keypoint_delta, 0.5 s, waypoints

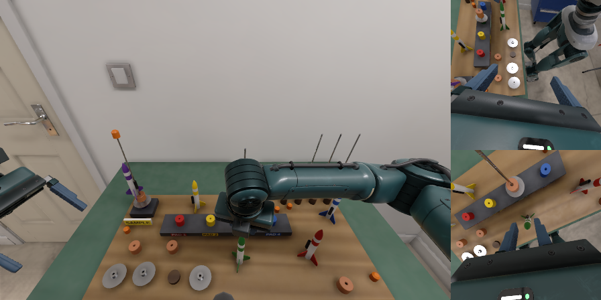R 45 405 253, 6 97 25, 97 0 -25, 34. L -324 317 189, 69 70 -19, -26 -1 -97, 110. Base. Head 0 35. Camera 576, 0 57 82, 100 0 0

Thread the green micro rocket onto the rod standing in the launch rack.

R495497491502500498501500495 L500500500 B500500500
